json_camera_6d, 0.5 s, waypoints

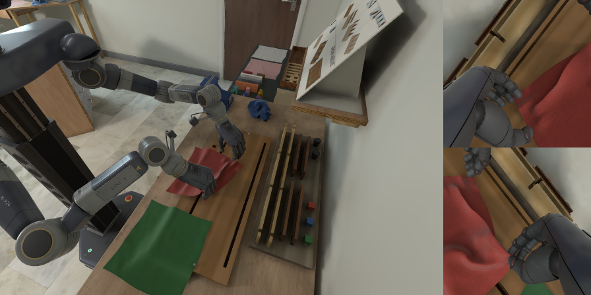R -65 136 731, 0 68 74, 100 -2 2, 0, tips 16 45 122, 21 58 125, 4 57 124, -13 53 122, -28 55 109. L 26 24 857, -1 68 73, -74 -50 45, 46, tips 15 -17 124, 21 -77 125, 4 -77 125, -13 -77 121, -28 -79 109. Base. Camera 720, 1 -68 -74
{"right": {"position": [-0.065, 0.136, 0.731], "rotation": [-0.023, -0.736, 0.677, 1.000, -0.017, 0.016], "gripper": 0.000, "thumb": [0.016, 0.045, 0.122], "index": [0.021, 0.058, 0.125], "middle": [0.004, 0.057, 0.124], "ring": [-0.013, 0.053, 0.122], "little": [-0.028, 0.055, 0.109]}, "left": {"position": [0.026, 0.024, 0.857], "rotation": [-0.676, 0.538, -0.504, -0.737, -0.500, 0.455], "gripper": 0.046, "thumb": [0.015, -0.017, 0.124], "index": [0.021, -0.077, 0.125], "middle": [0.004, -0.077, 0.125], "ring": [-0.013, -0.077, 0.121], "little": [-0.028, -0.079, 0.109]}, "base": [0.000, 0.000, 0.000]}

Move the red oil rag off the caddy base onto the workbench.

{"right": {"position": [-0.063, 0.137, 0.733], "rotation": [-0.023, -0.738, 0.675, 1.000, -0.015, 0.018], "gripper": 0.000, "thumb": [0.017, 0.057, 0.117], "index": [0.021, 0.048, 0.122], "middle": [0.004, 0.055, 0.123], "ring": [-0.013, 0.053, 0.122], "little": [-0.028, 0.055, 0.109]}, "left": {"position": [0.031, 0.028, 0.857], "rotation": [-0.676, 0.538, -0.503, -0.737, -0.499, 0.456], "gripper": 0.059, "thumb": [0.015, -0.008, 0.124], "index": [0.021, -0.085, 0.125], "middle": [0.004, -0.085, 0.125], "ring": [-0.013, -0.086, 0.121], "little": [-0.028, -0.086, 0.109]}, "base": [0.000, 0.000, 0.000]}
